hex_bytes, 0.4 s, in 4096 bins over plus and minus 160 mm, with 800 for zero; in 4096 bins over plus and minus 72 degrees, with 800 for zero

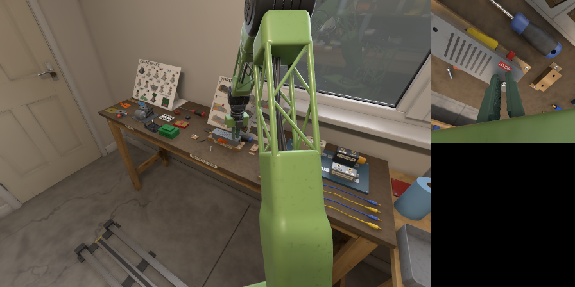R 103 597 810, 0 100 -1, 96 0 27, 11. Head -12 38. Camera 652, 0 61 79, 100 0 0

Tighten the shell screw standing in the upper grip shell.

77B7C08028008007FFE3E800800
